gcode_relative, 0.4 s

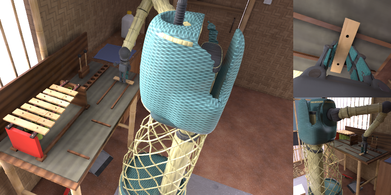R 431 -373 44, 0 0 -100, -5 -100 0, 38. Base. Camera -58 1007 1084, 16 -75 -64, -95 -28 10

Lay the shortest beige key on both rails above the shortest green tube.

G91 G1 X-0.8 Y0.0 Z3.8 A0.0 B0.0 C0.0 S30.5
